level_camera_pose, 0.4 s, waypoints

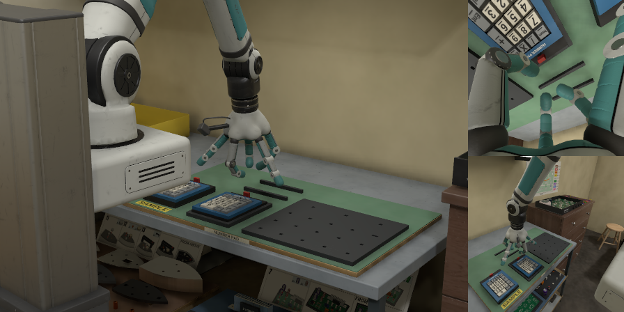R 35 551 1689, 7 99 9, 61 -11 78, 34, tips 0 -28 136, 113 -37 129, 14 19 133, -14 19 133, -109 -35 133. Base. Camera 640, 0 29 96, 100 0 0
R509638672507599509561489578034t500500500i500500500m500500500r500500500l500500500 B500500500

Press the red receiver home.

R504628662507599508561489578045t500497496m505506500r496506500l496499496 B500501500
